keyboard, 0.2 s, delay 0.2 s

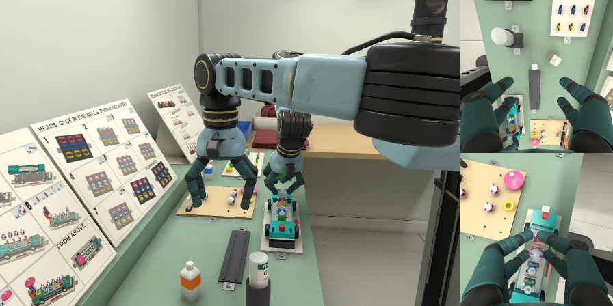R 137 349 865, -4 88 47, 100 -1 9, 4, tips 19 -12 129, 19 8 127, -19 19 130, -19 -19 131. L -17 249 565, 0 100 0, -99 0 14, 69, tips 19 43 131, 19 -43 131, -19 -43 131, -19 43 131. Base. Camera 450, 0 28 96, 100 1 0

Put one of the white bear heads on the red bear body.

R> d1 f2 x1
